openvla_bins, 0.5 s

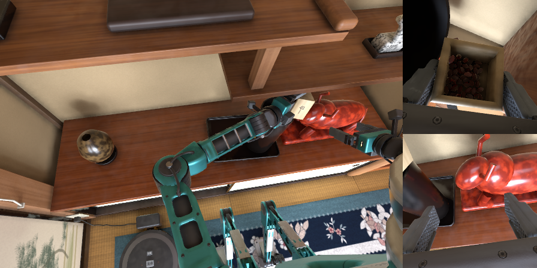R 501 -16 699, -15 -34 93, 98 -16 10, 94. L 328 -110 715, 77 -39 51, 13 -68 -72, 86. Camera 944, 2 -44 -90

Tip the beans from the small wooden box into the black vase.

128 128 128 128 128 128 255 114 122 126 106 183 102 206
